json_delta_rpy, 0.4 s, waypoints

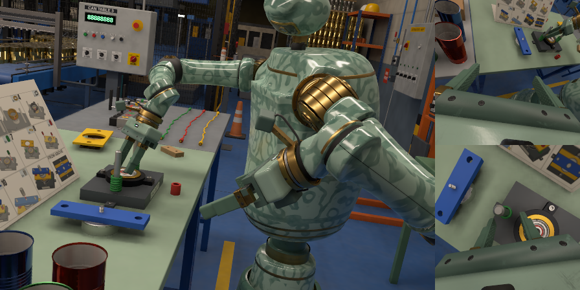R 480 -9 95, 39 22 -90, 49 -87 0, 50. L 310 462 215, 59 -55 -59, -60 -79 14, 110. Base. Camera 466 1118 470, -19 -95 -25, -98 16 13

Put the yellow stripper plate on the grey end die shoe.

{"right": {"position": {"x": -32.7, "y": -69.5, "z": 59.1}, "rotation": {"roll": -0.5, "pitch": 1.2, "yaw": -5.6}}, "left": {"position": {"x": -0.2, "y": -0.4, "z": 0.2}}, "base": {"forward": 0.1, "left": 0.1, "turn_left": 0.0}}
